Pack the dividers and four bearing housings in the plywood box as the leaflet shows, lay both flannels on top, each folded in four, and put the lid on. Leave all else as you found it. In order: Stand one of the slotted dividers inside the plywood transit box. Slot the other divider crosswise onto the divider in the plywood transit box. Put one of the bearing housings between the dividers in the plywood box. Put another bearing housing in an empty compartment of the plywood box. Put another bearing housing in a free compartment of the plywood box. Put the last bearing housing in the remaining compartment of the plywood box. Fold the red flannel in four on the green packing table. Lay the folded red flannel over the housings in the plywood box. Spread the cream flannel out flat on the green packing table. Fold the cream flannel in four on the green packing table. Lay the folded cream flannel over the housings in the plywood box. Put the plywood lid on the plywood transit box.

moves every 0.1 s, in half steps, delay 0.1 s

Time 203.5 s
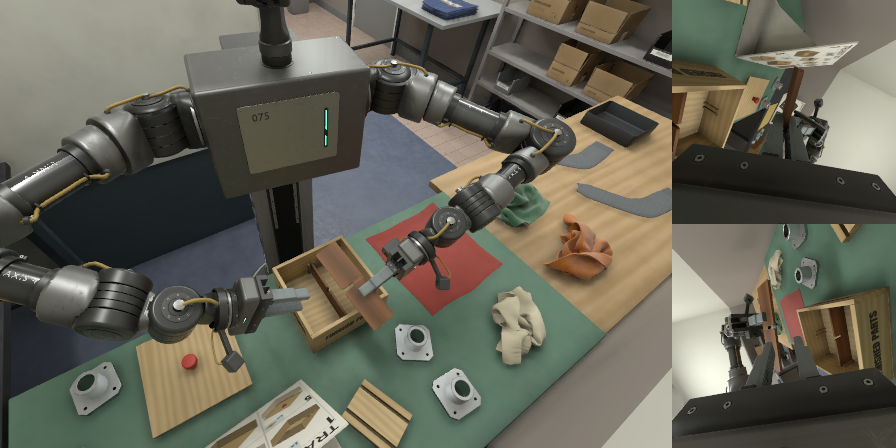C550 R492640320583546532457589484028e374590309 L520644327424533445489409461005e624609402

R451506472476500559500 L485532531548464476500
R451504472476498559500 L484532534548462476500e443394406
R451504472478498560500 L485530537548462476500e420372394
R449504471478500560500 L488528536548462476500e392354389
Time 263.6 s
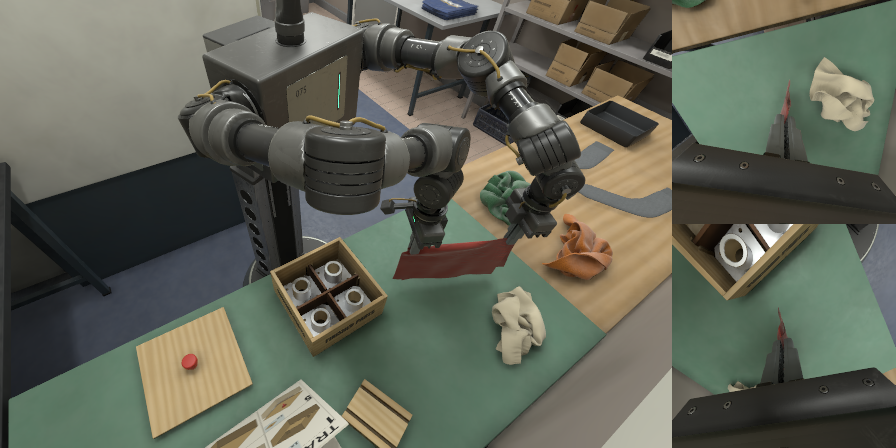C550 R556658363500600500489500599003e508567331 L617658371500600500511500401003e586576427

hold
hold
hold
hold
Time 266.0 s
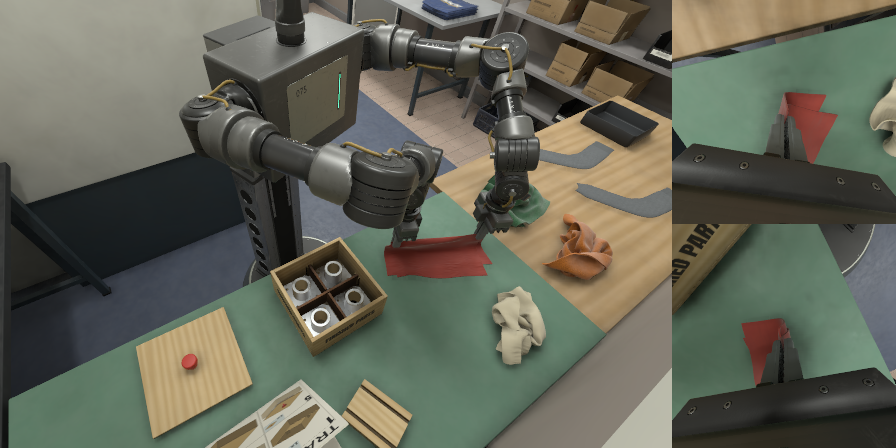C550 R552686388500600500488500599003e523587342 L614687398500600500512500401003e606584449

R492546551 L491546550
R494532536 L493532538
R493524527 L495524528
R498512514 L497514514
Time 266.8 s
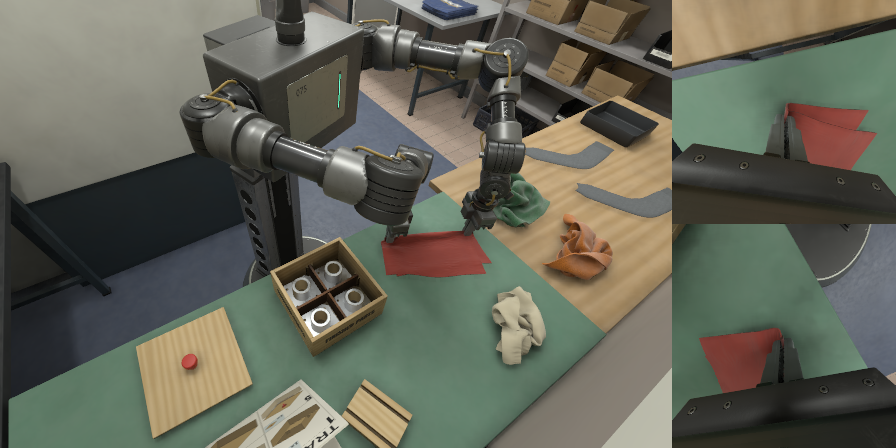C550 R550696399500600500488500599003e529596351 L612696408500600500512500401003e611590458

R500500500500500500525 L500500500500500500525
L500500500
hold
hold
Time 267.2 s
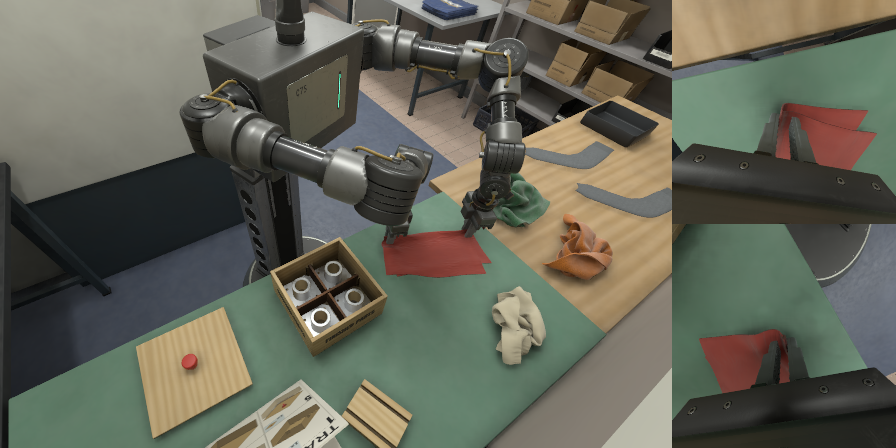C550 R550696399500600500488500599019e529596351 L612696408500600500512500401023e611590458

hold
hold
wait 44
R500490500 L500490500
R500472500 L500474500
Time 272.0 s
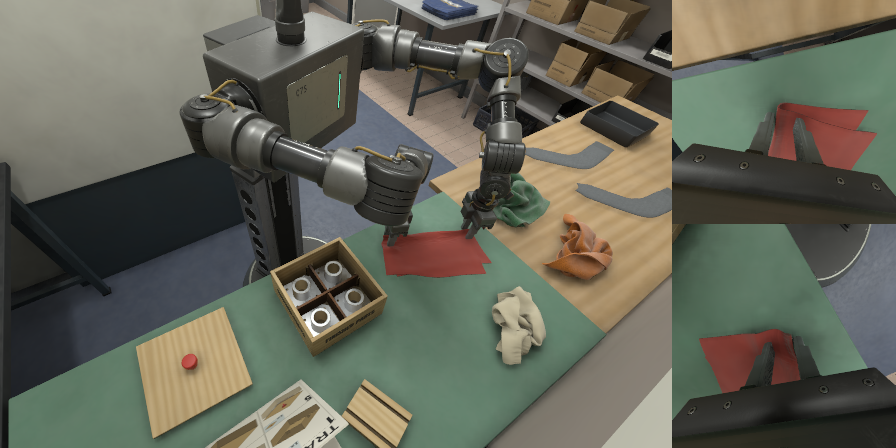C550 R550695399500600500488500599028e529596351 L612696408500600500512500401028e611590458

R500458485500502500508 L501458487500502500508
R498454456502504501500 L500450468502502501500
R494470424504506501500 L501460438
R494492398506508500500 L500484409504504501500
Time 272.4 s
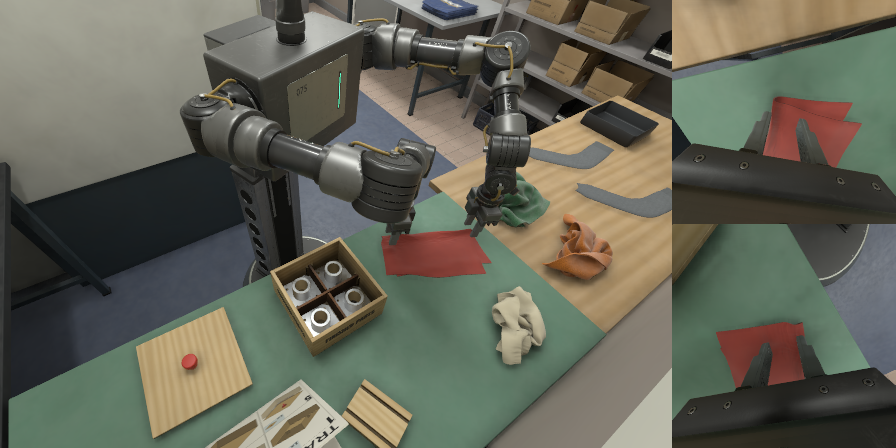C550 R550688393500600501490499599036e525591344 L613688403500600501512501401036e609585454

R495512390506510500500 L501506390506506500500
R496520397506510500500e445508428 L503516387506506500500e424550383
R498522426504508500500 L503516396504504500500
R498524458 L502516415504502500500
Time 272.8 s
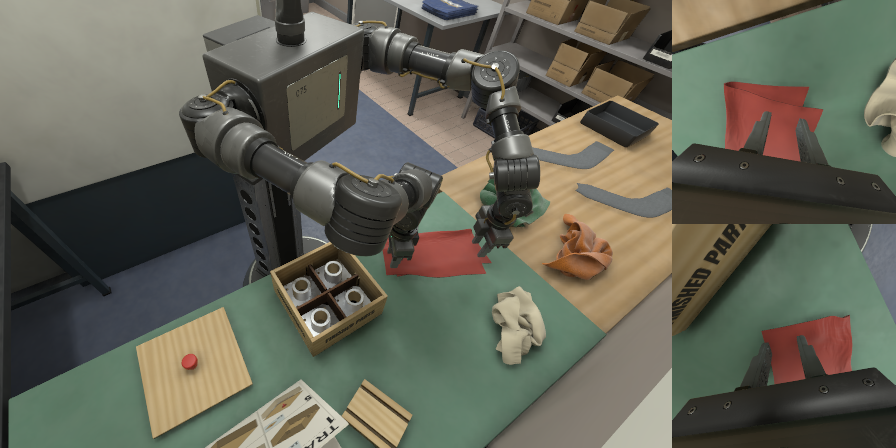C550 R549690375500600505495495600036e517592333 L613689385499600504508504400036e600590439

R499522487 L503516439503502499500e415562418
L502520464e442552451
L502520486e473534481
hold
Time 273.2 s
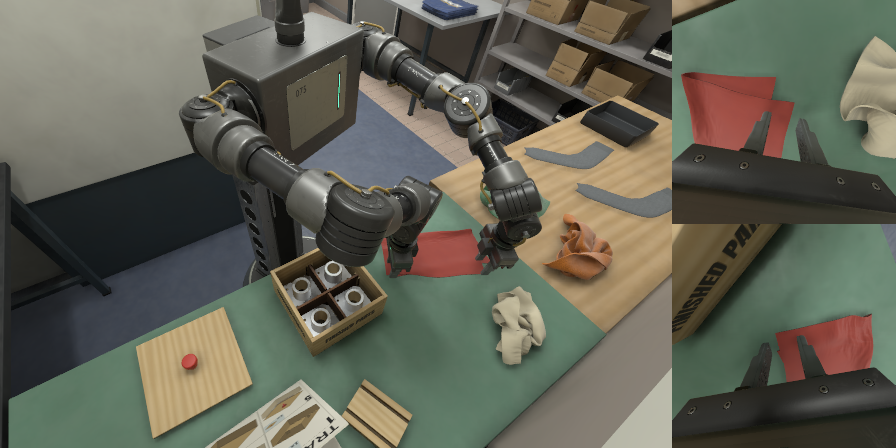C550 R549694372500600505496495600036e514594330 L613693374499600506507506400036e584602422

hold
R499500502
hold
R500502500 L502502501
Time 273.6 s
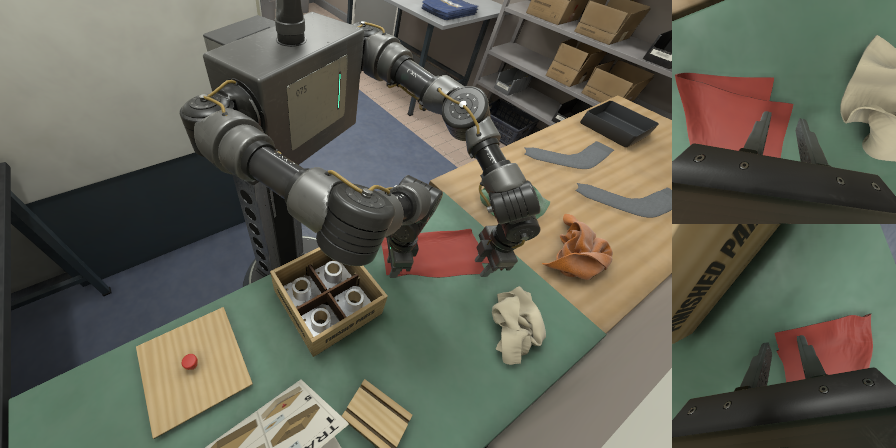C550 R549694372500600505496495600036e514594330 L613694374499600506507506400036e584603422

R502514501 L503516503
R503528503 L502528505
R501534503 L500532504
R502526501 L500526500
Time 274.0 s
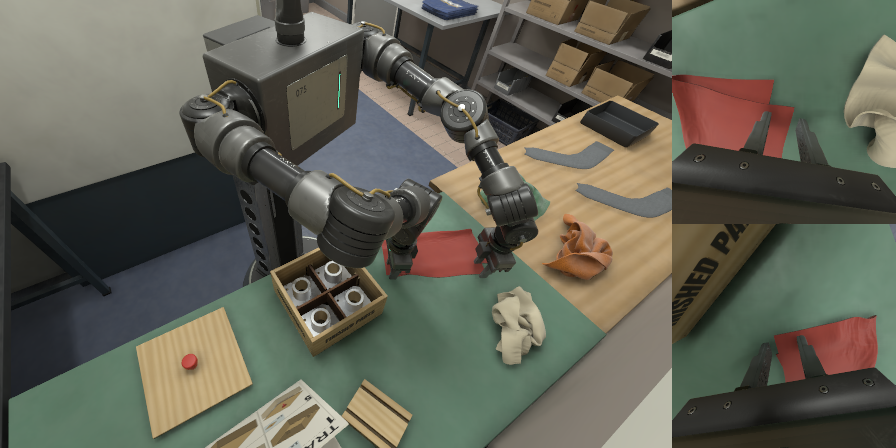C550 R550698372500600505496495600036e514597330 L613698375499600506507506400036e583606422

R500514500 L500516500
hold
R500512500501500503500
hold
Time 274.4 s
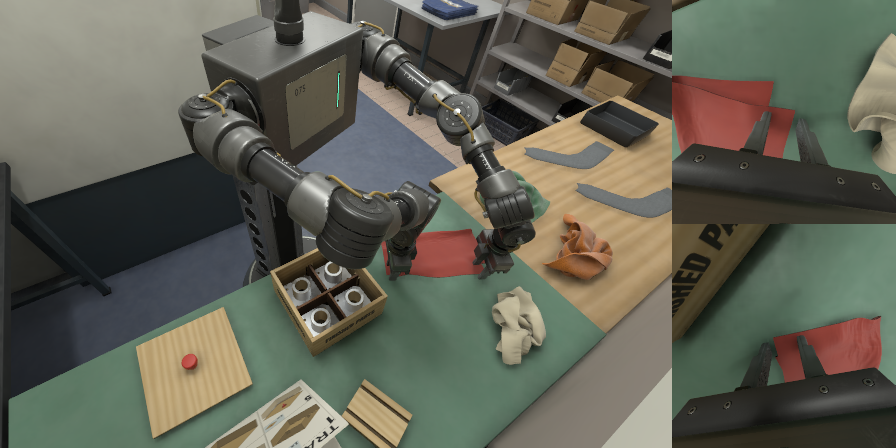C550 R550698372500600505496495600036e514598330 L613698375500600506507506400036e583607422

hold
hold
L501512498
R500512500500500500464 L501516498499500502464
hold
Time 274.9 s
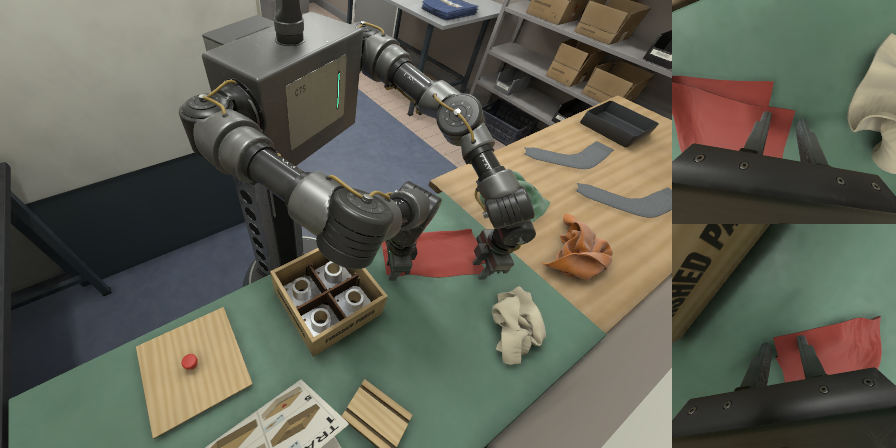C550 R550698372500600505496495600036e514598330 L613698375500600506507506400036e582607422

R500514500
L501516498500500500500
hold
hold
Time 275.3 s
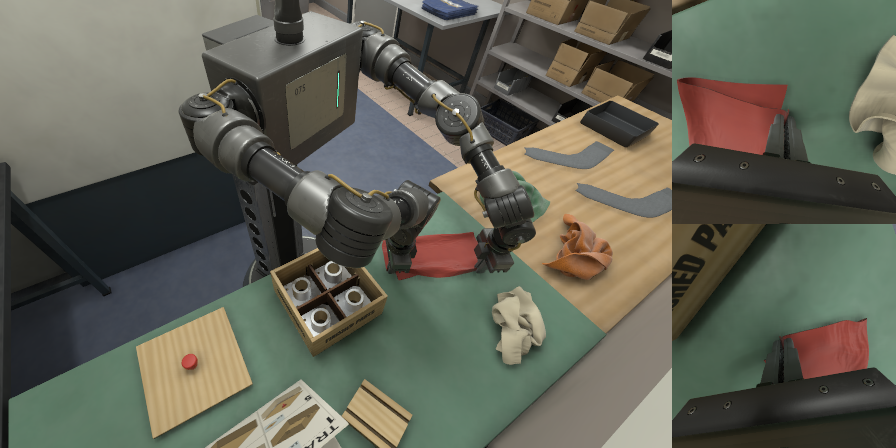C550 R550698373501600506496494600003e514598330 L613698376500600506507506400003e582607422

hold
L500518496
hold
hold
hold
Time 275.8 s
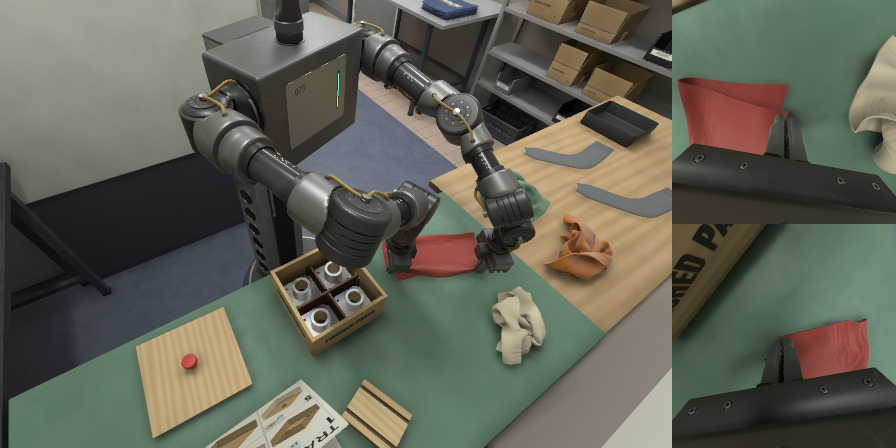C550 R550698373501600506496494600003e514598330 L613698376500600506507506400003e582607422

R499514491
R499512491 L500516496
hold
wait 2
R501496498 L499500502
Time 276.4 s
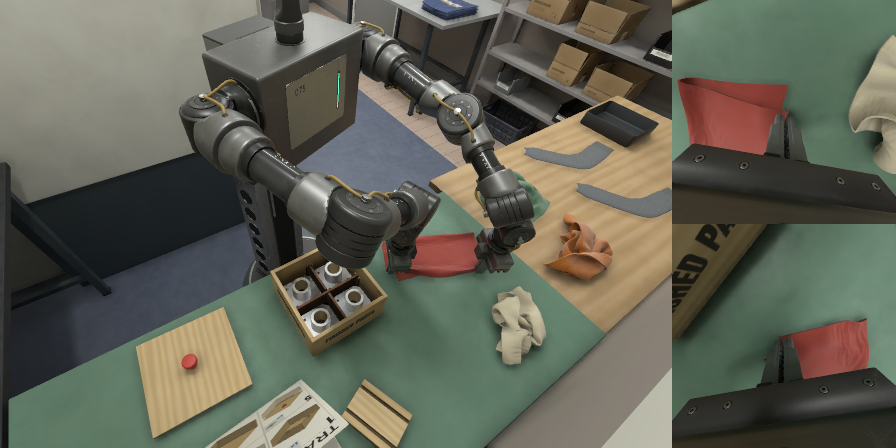C550 R550698373501600506496494600003e514598330 L613698376500600506507506400003e583607422

R502478505499498504500 L500482511499498502500
R507454520497496501500 L505456530497496501500
R510432534497494501500e517444522 L509430553
R512422546496492499500e520436530 L512416572496496500500
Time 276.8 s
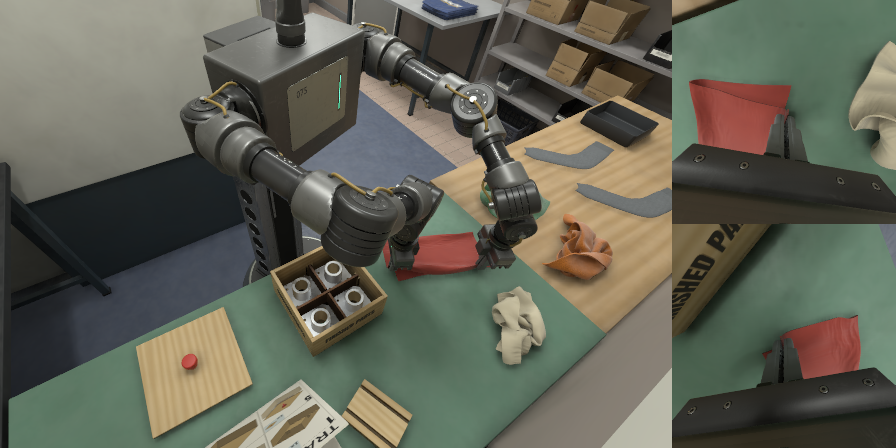C550 R551691375500600505494495600003e516592332 L614692380500600505509505401003e593598430

R512424550496492500500e525442538 L511420580496494500500
R511432554497492501500e525448540 L510428582497492501500
R508440559497494501500 L506438582497494501500
R502450565497492501500 L500446584497494501500
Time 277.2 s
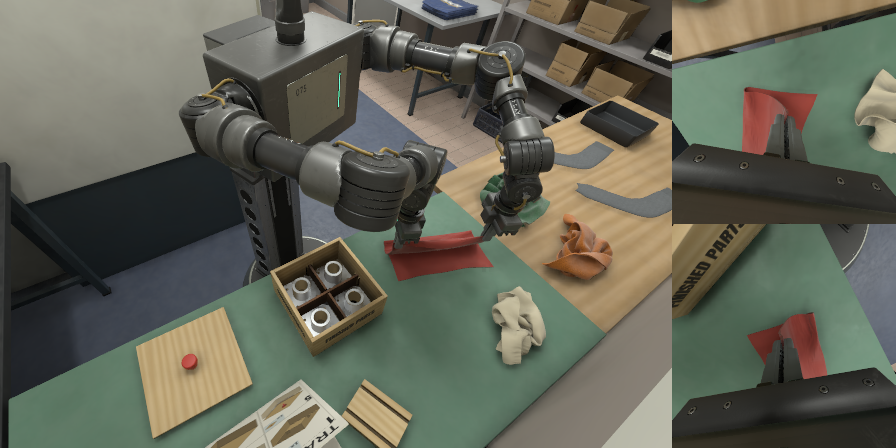C550 R553679384500600503490497599003e519584338 L616679393500600502512502401003e604587445

R495456571496492499500 L496454585498494499500
R490464573498492499500 L491464581498494499500
R489472569498492499500 L488472573500494500500
R489482554497494501500 L489480554499496502500
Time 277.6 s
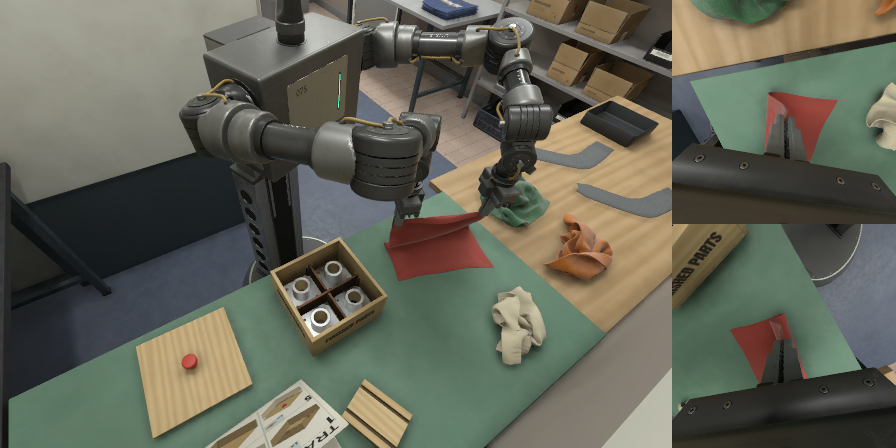C550 R552670399500600501485499599003e525577349 L615670410500600500516500401003e613579466

R492488536 L494488536
R497494518500498500500 L497496518
L500498506
hold
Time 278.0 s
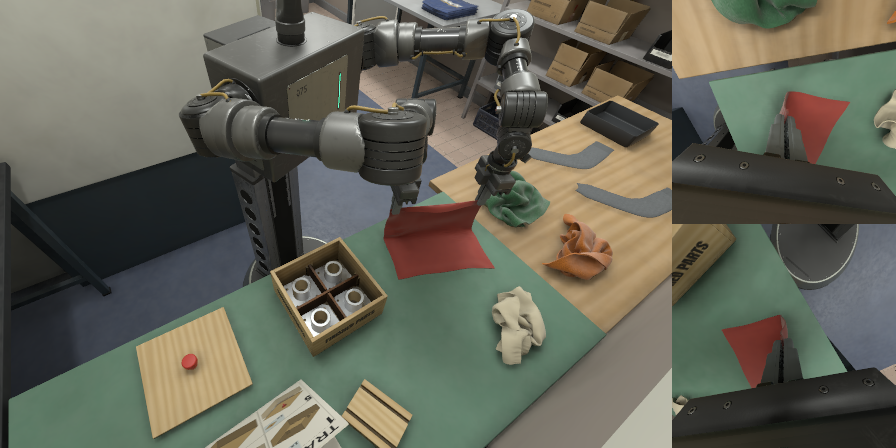C550 R551669404500600500483500599003e527576353 L614669415500600500517500401003e615578471

hold
hold
hold
hold
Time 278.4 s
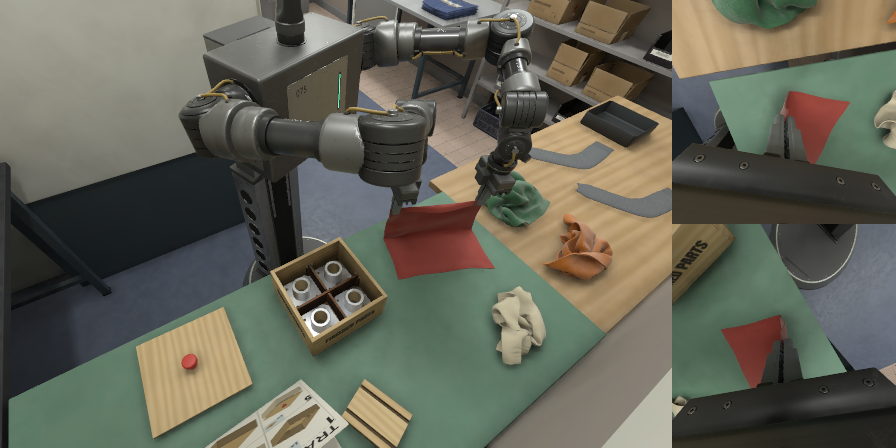C550 R551669404500600501483499599003e527576353 L614668415500600501517501401003e615578471

R498500499
hold
hold
hold
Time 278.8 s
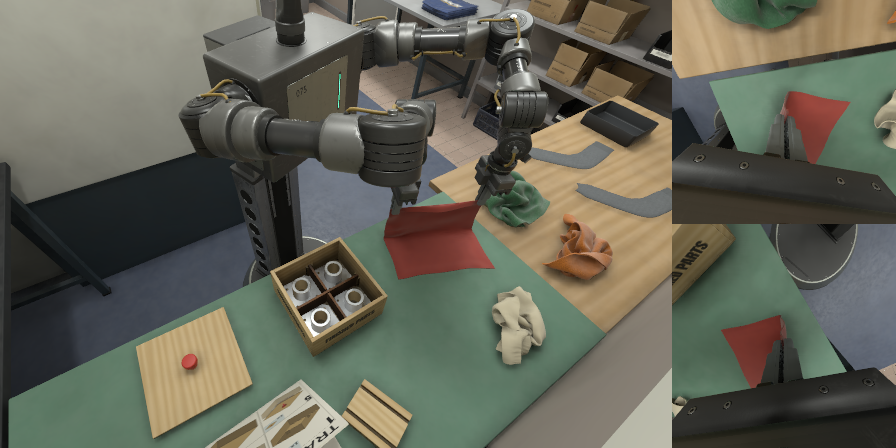C550 R551669404500600501483499599003e527576353 L614669415500600501517501401003e615578471

hold
hold
hold
hold
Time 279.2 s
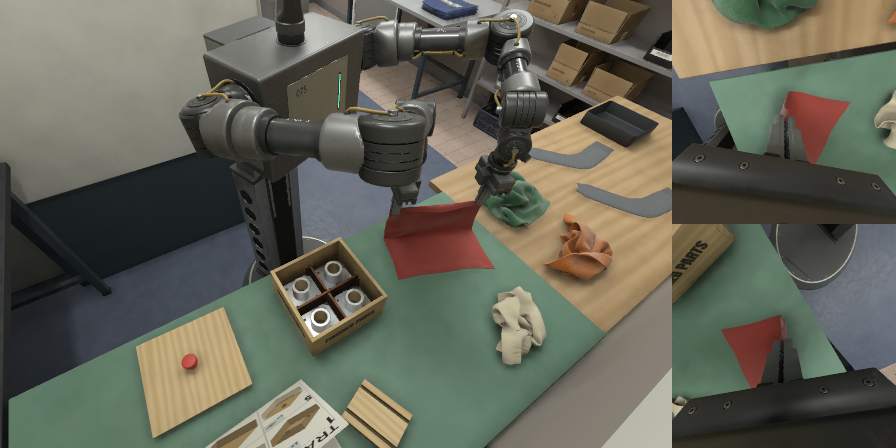C550 R551669404500600501483499599003e527576353 L614669415500600501517501401003e615578471

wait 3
R505508487 L505508483
R511518472500502500500 L511520463500502500500
R517540447500504500500 L516542440
R518558429e486532464 L517560425499504497500
R515572420e483544456 L515572415e471550413
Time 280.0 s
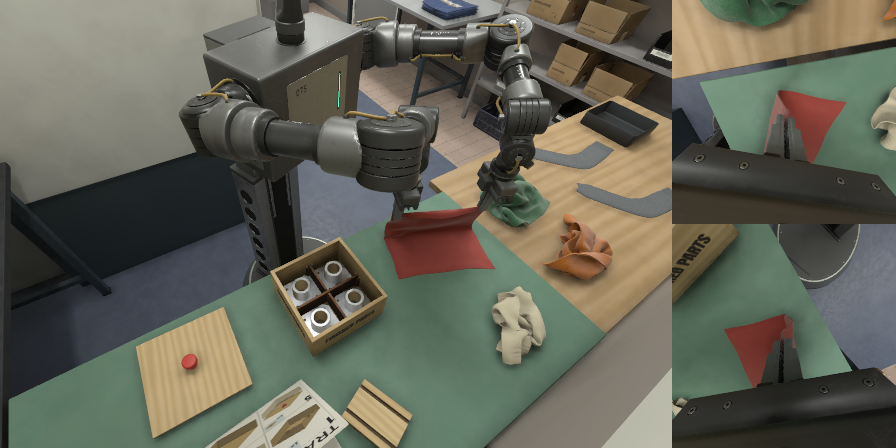C550 R553673398500600501484499599003e526580348 L616673408499600501516501401003e612583462

R513576419e482548458 L512576416e463554410
R511572425 L509572424e456552411
R510566433 L509566430e454556421
R509554441 L509556441
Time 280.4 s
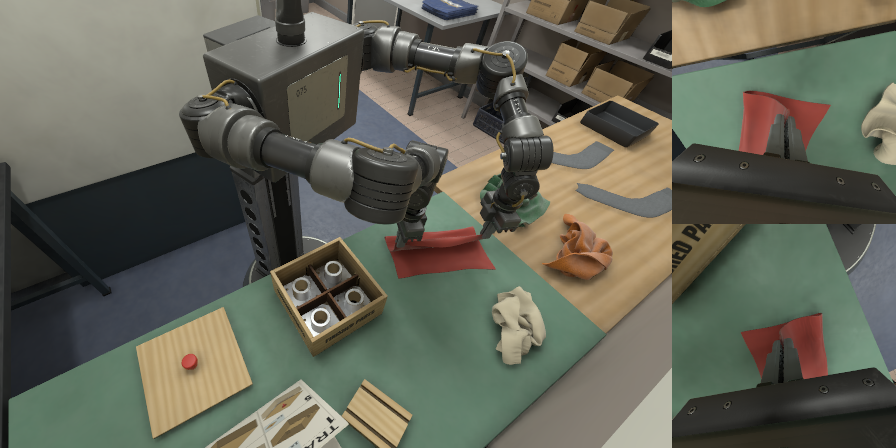C550 R555687383499600501485499599003e522589341 L618687393500600501515501401003e605593445

R508546449 L508548449
R508532460 L508534460
R505526472 L505524467
R500514483 L503514482
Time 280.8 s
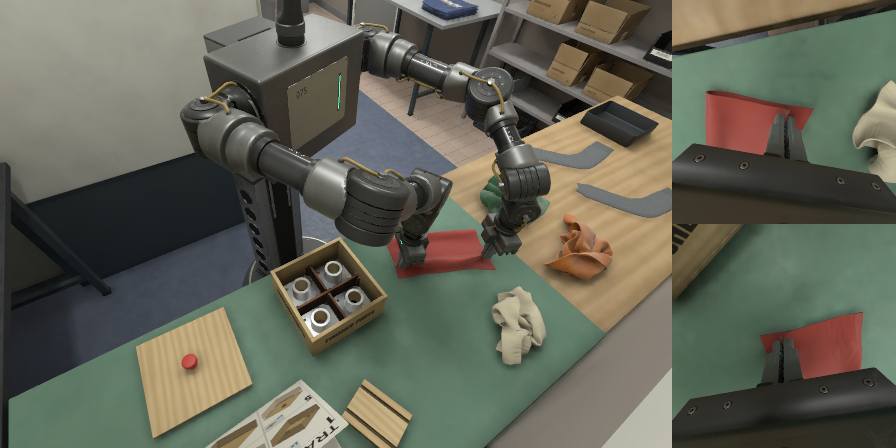C550 R557695375500600501484499599003e520593338 L620695384500600500515500401003e599600437

hold
R500500500
hold
hold
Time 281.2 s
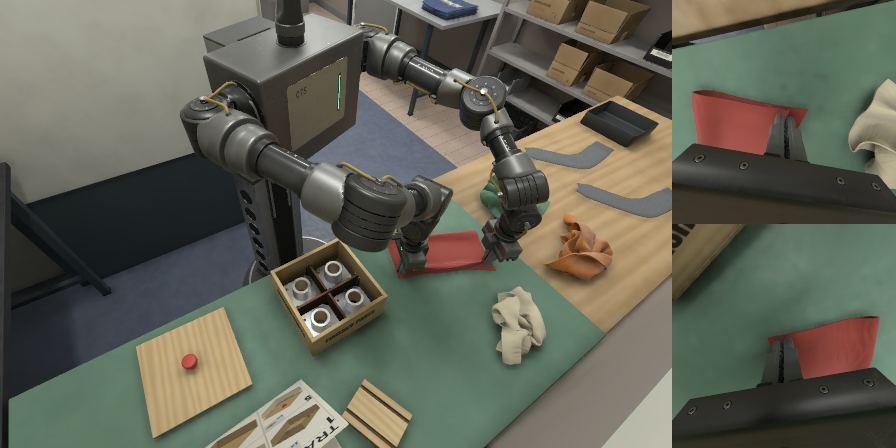C550 R557697372500600500485500599003e520595337 L620697382501600500515500401003e596602434

hold
R500500500500500500525 L500500500501500503525
hold
hold
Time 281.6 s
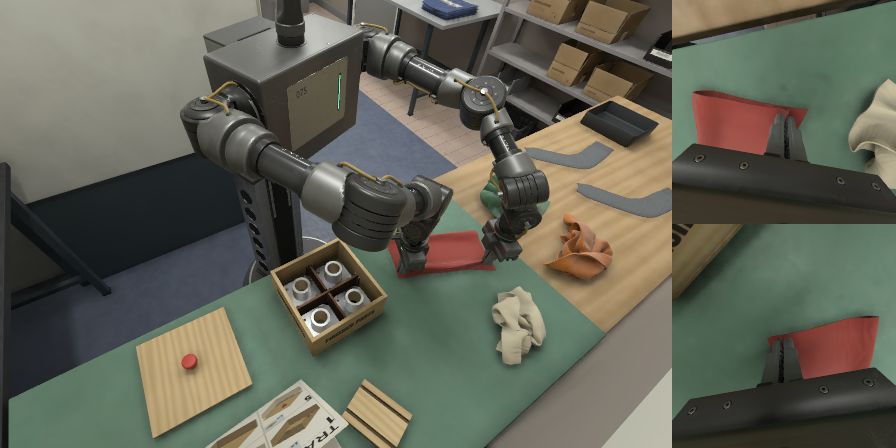C550 R557697372500600500485500599003e520595337 L620697382500600500515500401003e596602434

hold
L498498499
hold
R498496499 L498496499
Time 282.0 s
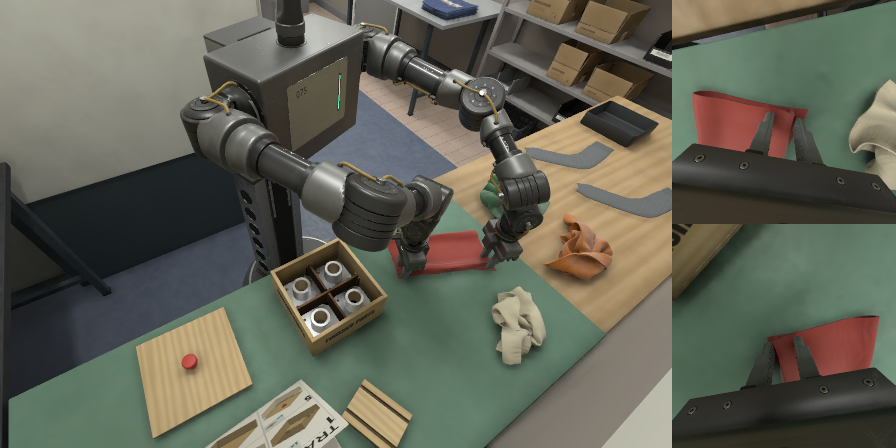C550 R557697372500600500485500599028e520595337 L620697382499600501515501401028e595602433

R500478496 L501480496
R503460493500498500540 L500460494500496500540
R512448492501486498540 L491448496498486499540
R522452494501472498540 L476452505497470501540
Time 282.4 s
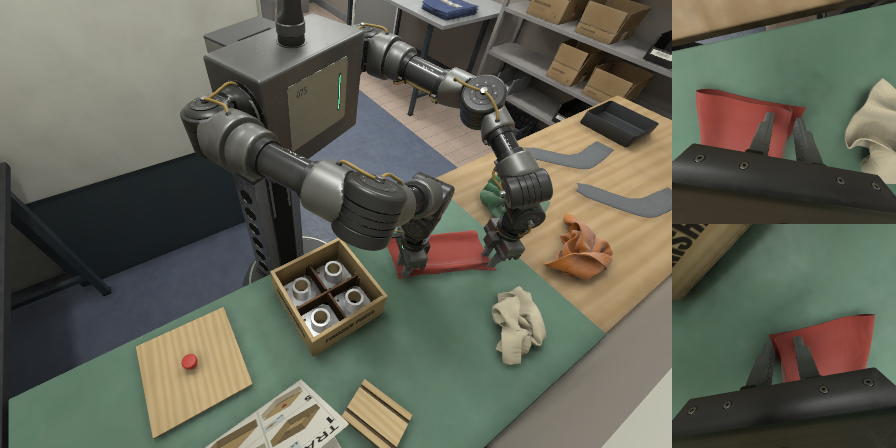C550 R557692371500600500484500599029e519590336 L620692381499600500516501401033e596598434

R534468501503454497534e507468514 L464468515497454503529
R545486507505442498500e516480524 L456486523496442505500
R548500511506436496500e519490527 L452500528494438504500
R548504509506436496500e520494530 L451504530494434504500
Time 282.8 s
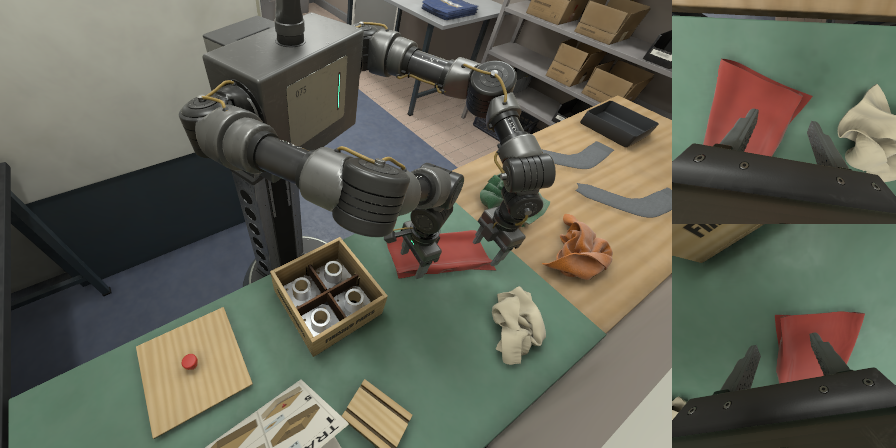C550 R563687371501600502460498592070e520586338 L614687383499600498540499408070e601596440

R546502510504436495500 L449502529494434504500e534506550
R546502510504436495500 L449500529496434505500e524498542
R546502510506434496500 L448500528496434505500
R546504510506434496500 L448504528496434505500
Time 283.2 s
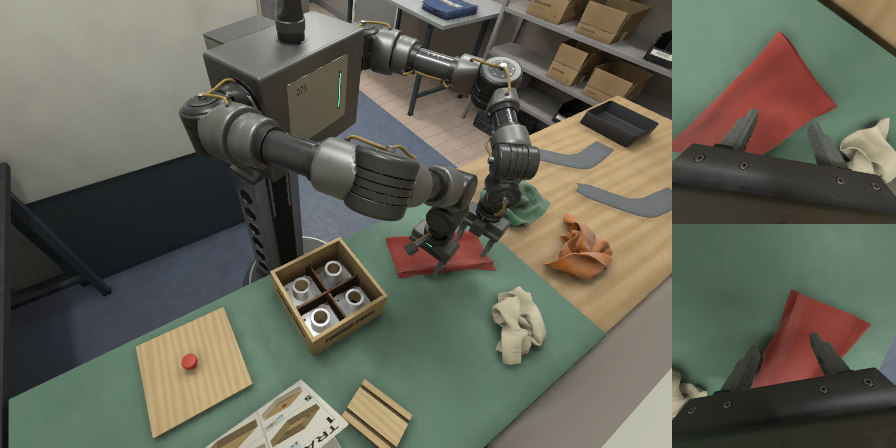C550 R573687373501600507422497563070e525586346 L604687389498600493578497437070e609597452

R546500508506434496500 L452502528494434504500
R546502510505434493500e522514537 L451504530494434504500e515518532
R546502510505434493500e522524537 L450502532494434504500e513500522
R543502511506436496500e522530537 L449502529496436505500e504496517
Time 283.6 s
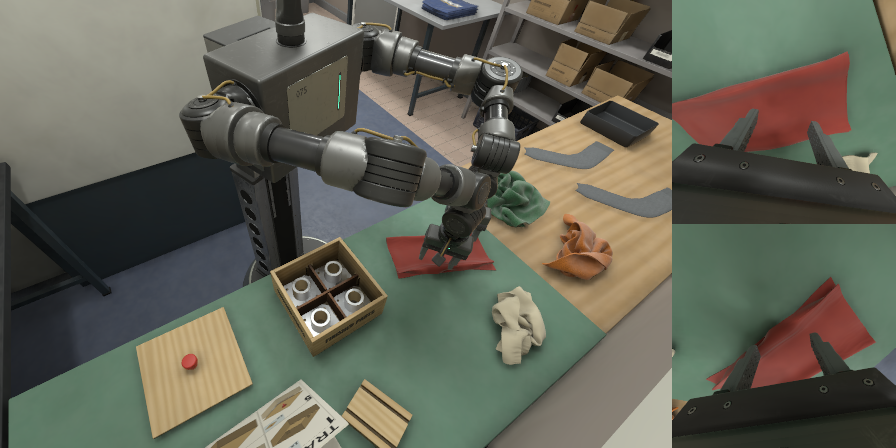C550 R580688375500599511405497530070e528586351 L596688394500599490595497470070e611600457

R540508508506438496500e523538544 L453508526496440505500e506508511
R536514508504446495500e521540545 L461516523496446505500e506520507
R524526505501466496500e513538533 L476524516497464503500
R512530503501484498500e509530521 L488530508
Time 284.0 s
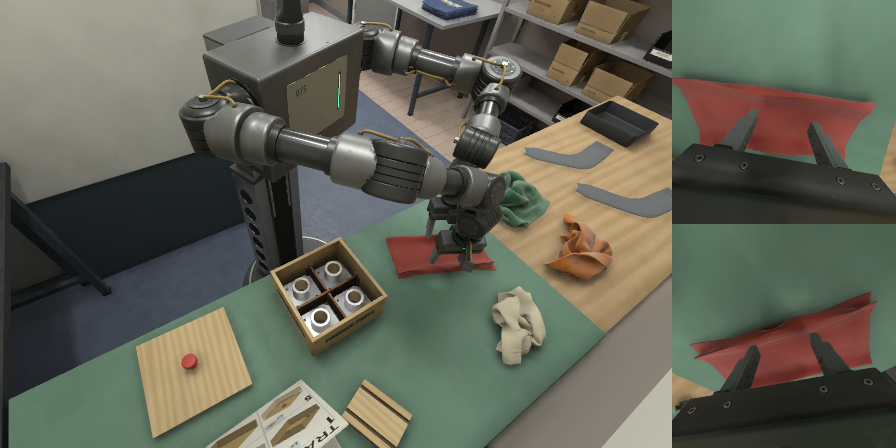C550 R589690377498599514401500488070e533594361 L587690399502599486599500512070e612602459

R503522499e501522507 L495522502
R500510500e499512502
Re500500500
hold
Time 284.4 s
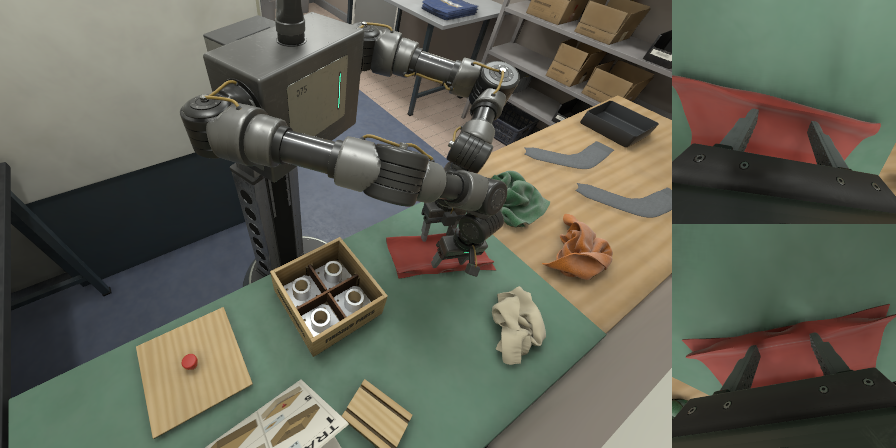C550 R589693377498599514401500484070e533597362 L586693400502599486599500516070e612604459

hold
hold
R494500509500504500500 L497500501502502501500
R489502517500506500500 L497502503500506500500
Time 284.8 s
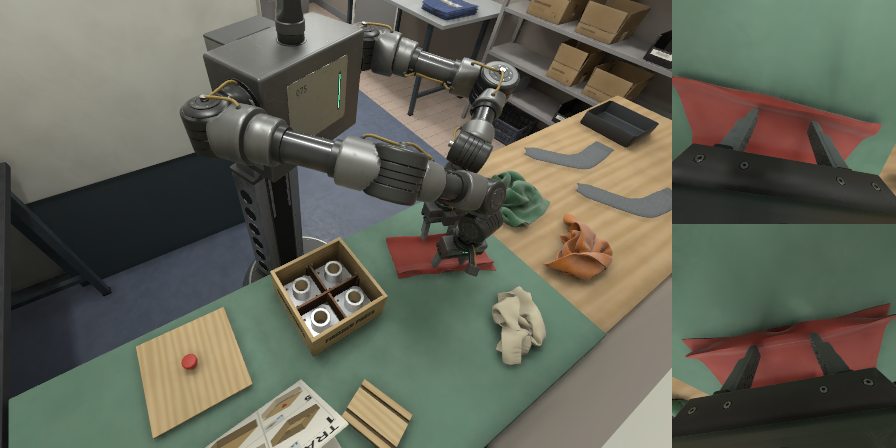C550 R590693377498599514401500484070e533597362 L586693400502599486599500516070e612604459

R489512517 L497512503
R494522509 L499526504500502500500
R499530502 L499534502
R500530500 L500532500
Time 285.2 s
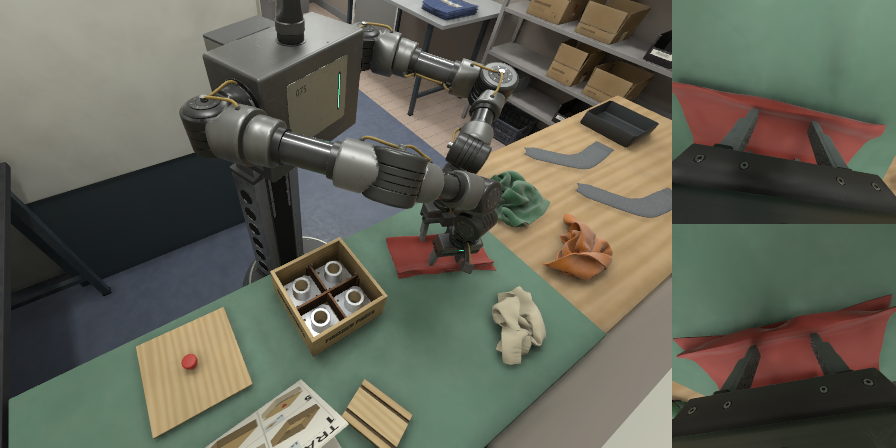C550 R588695379498599514401500487070e533598361 L585695401502599486599500513070e612606460

R498520499 L500520500
hold
hold
L502514501
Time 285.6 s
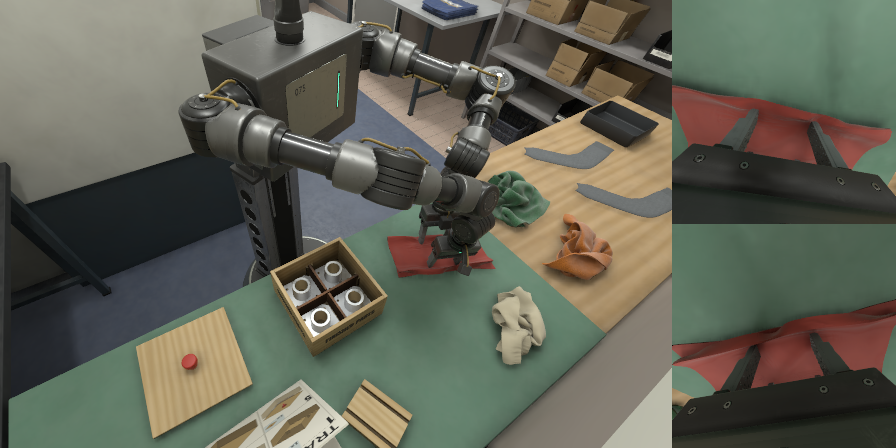C550 R588697379499599514401500487070e533600362 L585698401502599486599500513069e611608459

hold
hold
R500520500 L502518501
R500524500502500501490 L502522501500500500490
R500526500502500501490 L502524501500500500490
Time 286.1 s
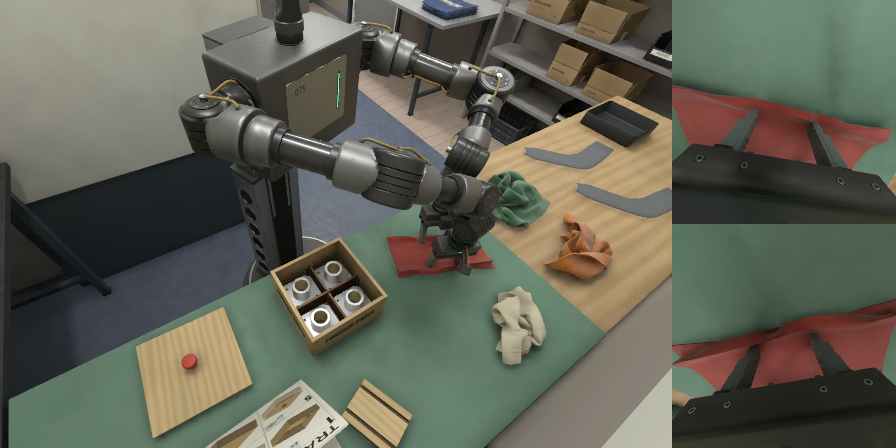C550 R588697379499599514401500487070e534600362 L585698401502599486599500513069e612608460

R500526500502500501490 L502524501502500501490
L502524501502500501490
R501526498502500501490 L504524501502500501490
R503526499502500501490 L506524500502500501490
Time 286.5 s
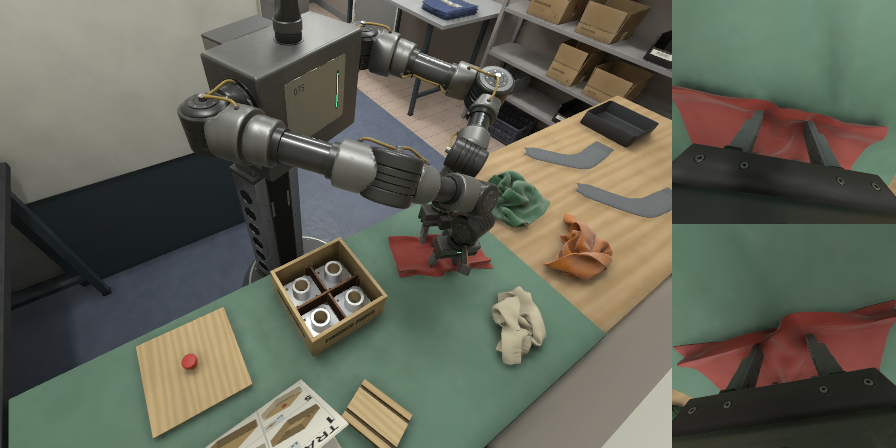C550 R588697379498599513401500487054e534600362 L584698400502599486599500513051e611608459

R503526499502500501490 L506524500502500501490
R503526499502500501490 L506524500502500501490
R501526498502500501490 L504524501502500501490
R503526499502500501490 L504524501502500501490
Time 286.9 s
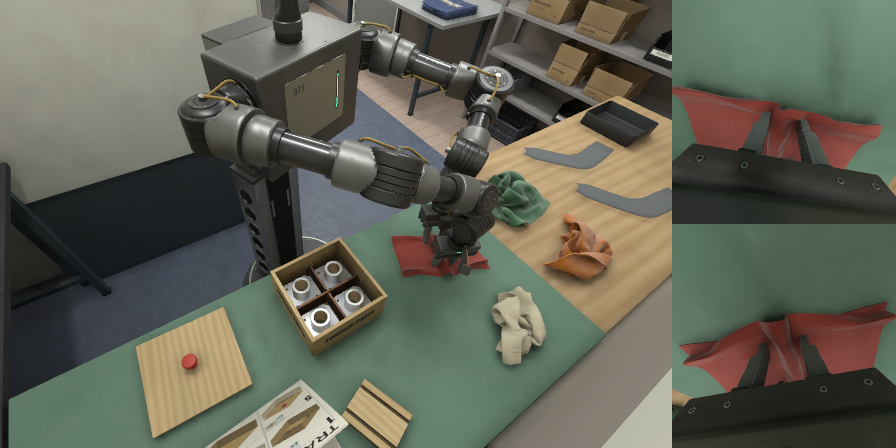C550 R588697379499599513401500487035e534600362 L585698400502599486599500513032e611608459

R503526499502500501490 L506524502502500501490
R503526499502498501490 L506524500500500500490
R501526498502498501490 L506524500500500500490
R501526498501500503490 L506524500502500501490
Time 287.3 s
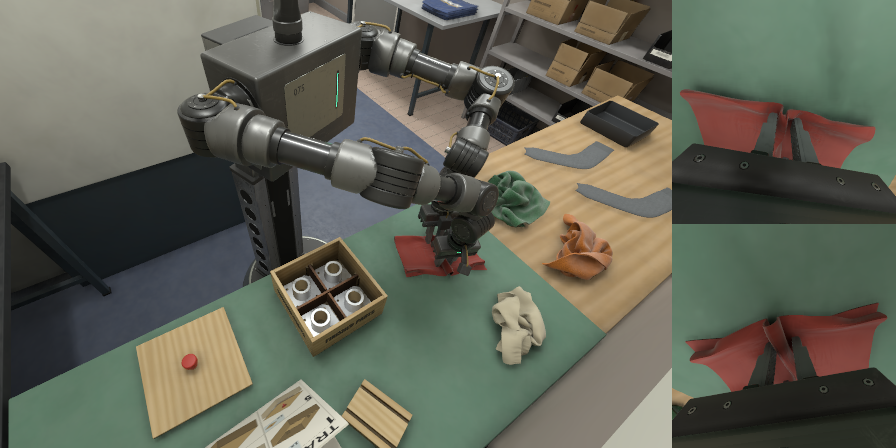C550 R588697380499599514401501486015e533600362 L584698400502599486599500513016e611609459

R503526499501500503492 L507524503502500501492
R503526499501500503493 L507524503502500501493
L507524503502500501495
L506524502502500501495
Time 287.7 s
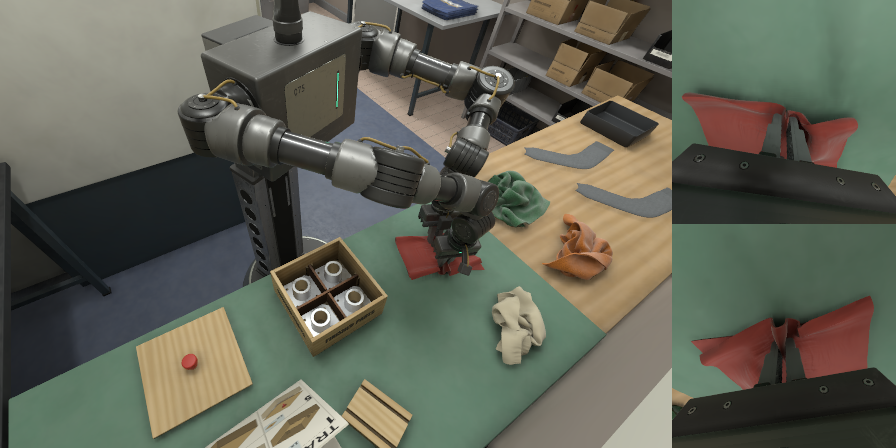C550 R588697380499599513401500486007e534600363 L585698400502599486599500513009e611608459

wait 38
R501522498 L504522501
hold
hold
R498504499502504501500 L506502502502504501500
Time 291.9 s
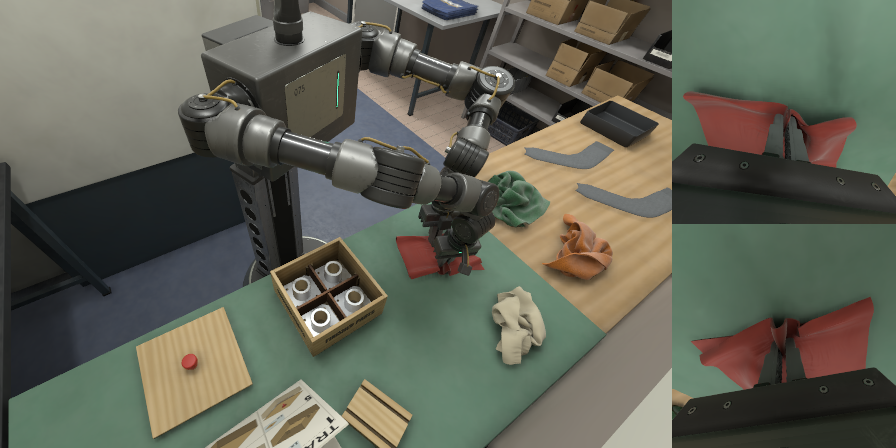C550 R588697380498599513401500486007e534600363 L585698400502599486599500513005e611608459

R496482499502508501500 L507480503502508501500
R494444498502514501500 L510444502502514501500
R493406497500520500495 L508406501502518501500
R487384499500522500500 L504384501500522500500
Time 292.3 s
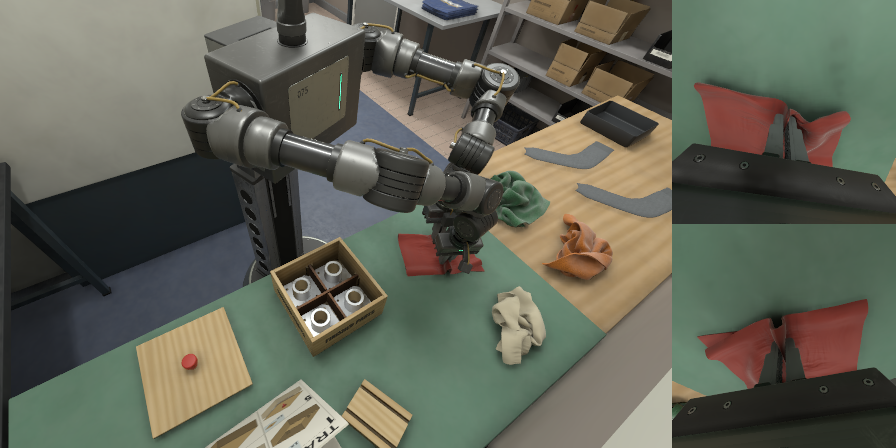C550 R588692379499599515400500492007e532597359 L586692400501599486600500507005e612605460

R487378499500524500500 L505380504500524500500e502386512
R490378498499524502500 L510380502500524500500e495368513
R493380497499526502500 L511382500502524501500e487368512
R486378497499526502500 L505380498502526501500e482392512
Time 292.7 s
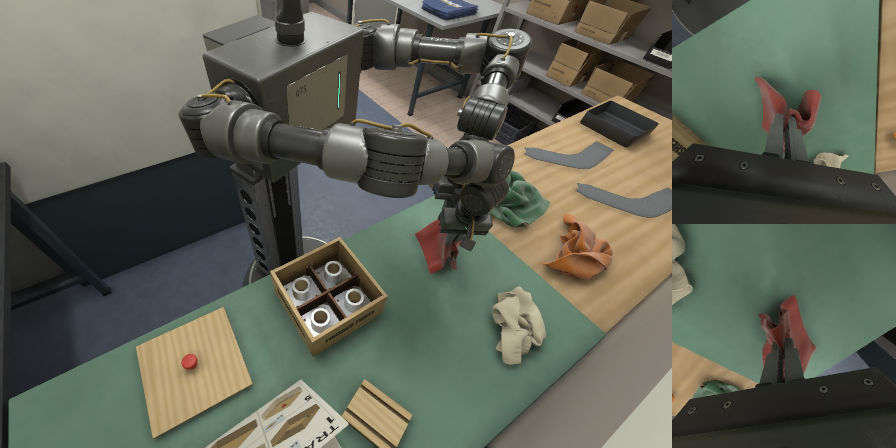C550 R586669379501599514400500507005e529583353 L588669400499599486600500492005e613586463

R476382495500526500500 L496384494502526501500e479410509
R453390483500530500500e450422458 L474392483501528498500e469412492
R430406472499532502500e434430439 L454410470501530498500e458414475
R407434458499530502500e420444420 L429436456503530499500e452434453
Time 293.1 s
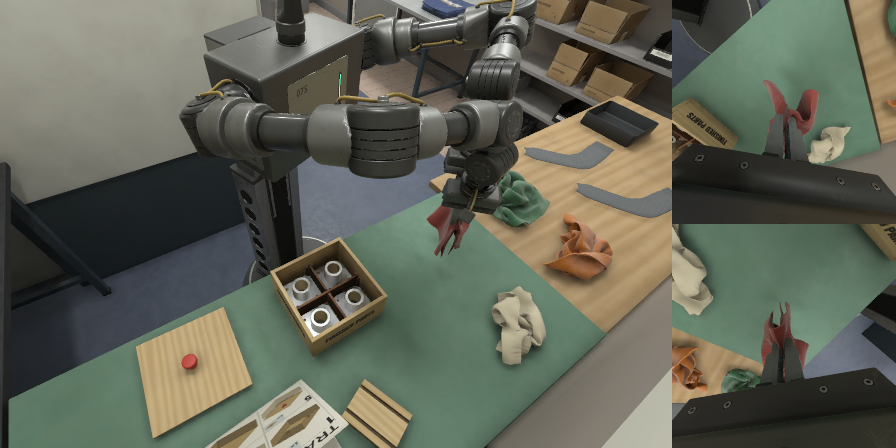C550 R581648378504599514403500525005e522569348 L586648399496599486597500475005e609567464

R393458450499528502500e411452416 L415460448502528501500e451460439
R395482451499524502500e413468422 L413484450502524501500e457482435
R407490458499522502500e423480434 L425494457500520500500
R432496470499516502500e442492451 L443500470500514500500
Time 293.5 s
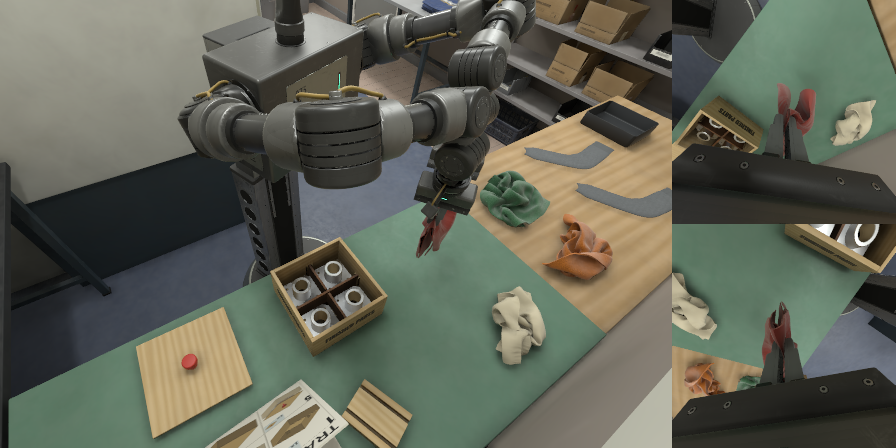C550 R560640369507599513409501542005e504559331 L569640388494599488590500457005e599557452

R454498479499510502500 L463500481500508500500
R477500488 L481502493500504500500
hold
R496502499499502502500
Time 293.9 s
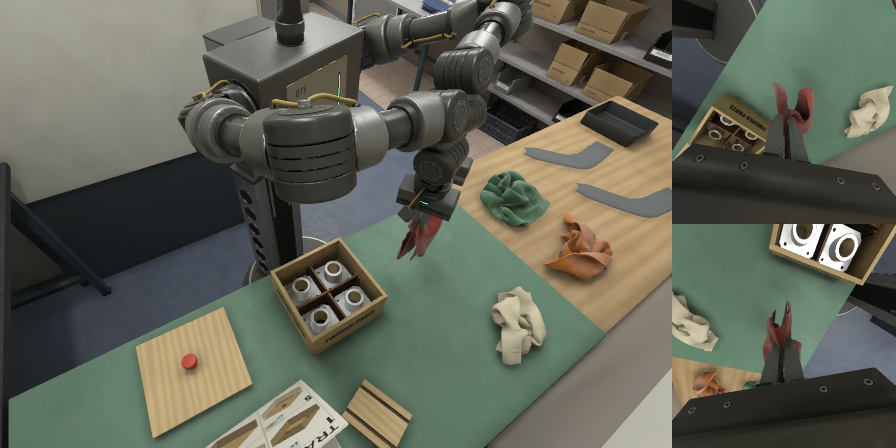C550 R555640367507599513411500545005e499558327 L564640386494599488589500453005e596557448

hold
hold
hold
hold
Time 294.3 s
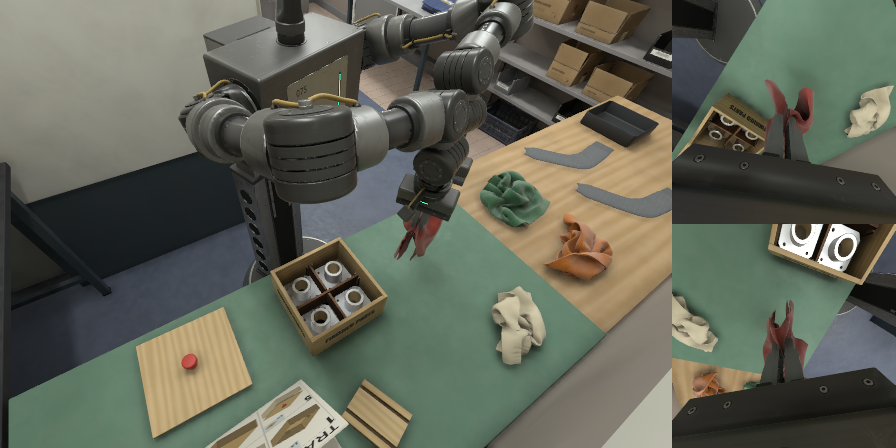C550 R554640367507599513411500546005e498558327 L564640386493599488588500453005e596557448

hold
hold
hold
hold
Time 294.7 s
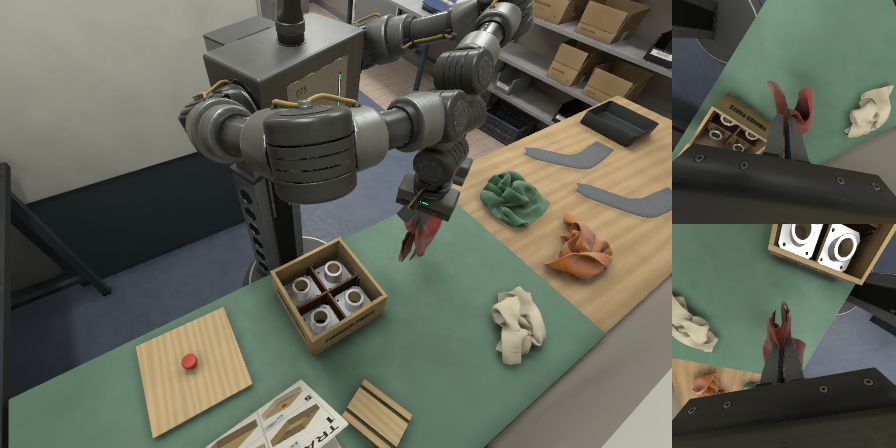C550 R554640367507599513411500546005e498558327 L564640386493599488588500453005e596557448

hold
hold
hold
B501500493
